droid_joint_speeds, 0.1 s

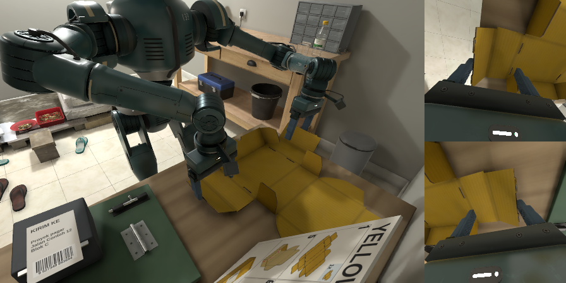R joints 97 31 -110 87 -78 68 53, 507 -127 875, 0 13 -99, -1 -99 -13, 91. L joints 62 43 -58 89 -104 96 39, 507 231 883, -1 -14 -99, 1 -99 14, 89. Torso joints 364. Base. Camera 797 -393 1286, -61 53 -59, 64 77 3

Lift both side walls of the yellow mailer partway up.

[0.10, 0.21, 0.37, 0.14, 0.39, 0.01, -0.12, 0.34, 0.10, -0.07, 0.27, 0.16, 0.39, 0.02, 0.24, 0.35, 0.000, 0.000, 0.000, 0.00]
